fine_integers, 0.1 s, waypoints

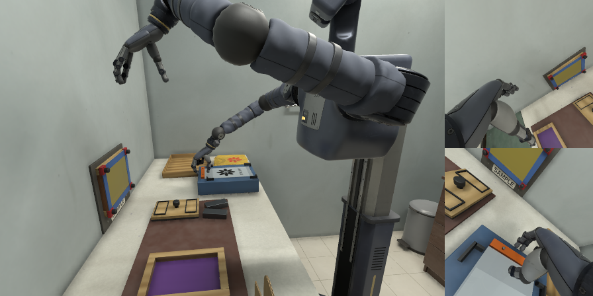R 472 -488 91, -6 1 -100, 100 -1 -6, 41, tips 15 19 124, 24 75 126, 6 75 125, -10 41 62, -21 39 56. L 611 -10 569, 0 0 -100, -100 0 0, 96, tips 15 12 123, 21 -106 124, 4 -106 125, -13 -107 122, -28 -104 102. Camera 448 675 556, -7 -96 -28, -100 8 -3
47166,-48775,9112,-21949,-21817,528,4123,1491,1854,12444,2409,7496,12555,609,7458,12536,-1021,4111,6233,-2137,3936,5638,61121,-999,56870,22215,-22200,-26,9600,1509,1197,12309,2107,-10566,12423,400,-10620,12530,-1252,-10689,12154,-2812,-10438,10221

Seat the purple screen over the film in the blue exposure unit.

47120,-48778,9163,-21957,-21825,528,4395,1497,1679,12443,2399,7690,12550,607,7575,12560,-985,4088,6418,-2139,3941,5812,61077,-1009,56882,22215,-22204,-13,9600,1509,1198,12309,2107,-10566,12423,401,-10620,12530,-1252,-10689,12154,-2812,-10438,10221
